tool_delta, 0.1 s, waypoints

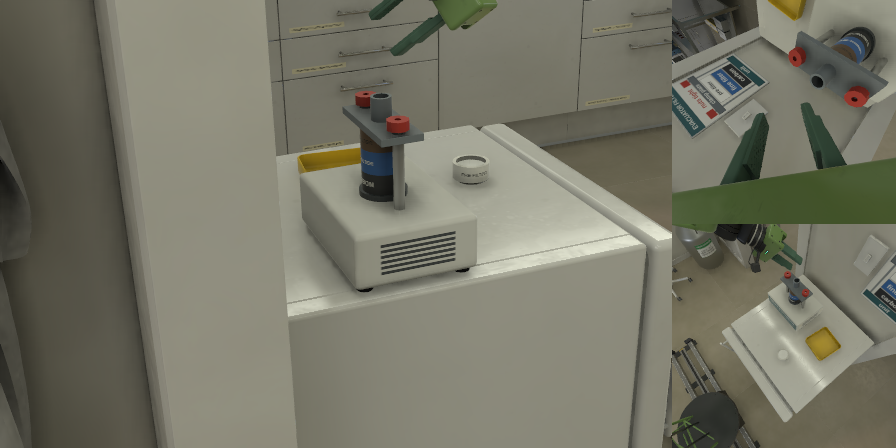R 48 327 1278, -70 64 32, 46 75 -47, 43. Base. Camera 627, -2 42 91, 100 4 0

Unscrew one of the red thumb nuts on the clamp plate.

R493501495495506534496 B500500500
